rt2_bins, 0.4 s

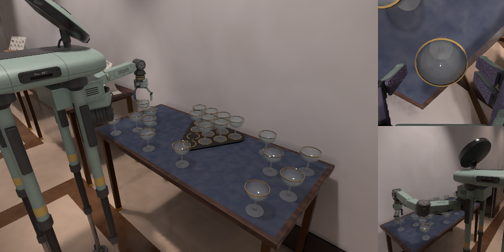R 711 335 130, 0 0 -100, -63 78 0, 106. Base. Camera -243 -1039 714, 64 63 -44, 69 -73 -3

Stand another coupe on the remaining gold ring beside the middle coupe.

0 128 128 102 128 128 126 88 128 128 128
